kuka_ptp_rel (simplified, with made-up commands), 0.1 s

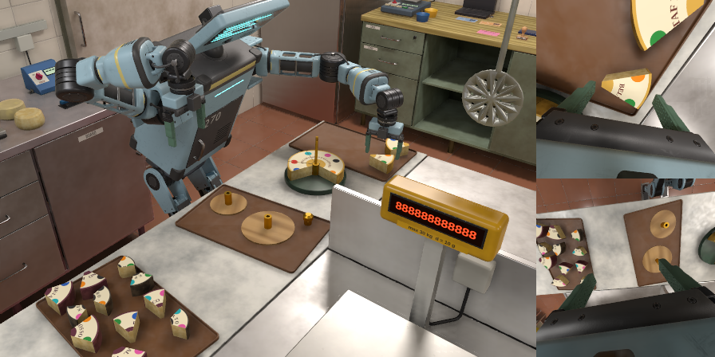R joints 35 123 15 110 131 -102 25, 320 -424 364, 0 0 -100, 0 100 0, 110. L joints 112 27 -94 58 92 -86 -55, 640 248 67, -1 0 -100, 100 8 -1, 101. Torso joints 444. Base. Camera 1150 -1347 1003, -45 71 -54, 85 53 -1

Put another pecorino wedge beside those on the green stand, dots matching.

R: PTP_REL {A1 -0.05, A2 0.02, A3 0.02, A4 -0.02, A5 0.01, A6 0.02, A7 -0.01}
L: PTP_REL {A1 -0.55, A2 -0.08, A3 0.00, A4 -0.20, A5 -0.26, A6 0.46, A7 -0.10}
